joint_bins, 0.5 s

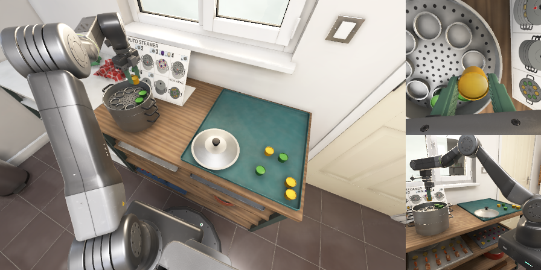R joints 53 54 39 0 86 -47, 411 -584 988, -1 0 -100, -11 -99 0, 38. Torso joints 414. Base. Camera -142 -72 1446, 21 -55 -81, -93 -36 0

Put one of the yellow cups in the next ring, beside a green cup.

127 132 126 129 127 127 77 128 128 128 128
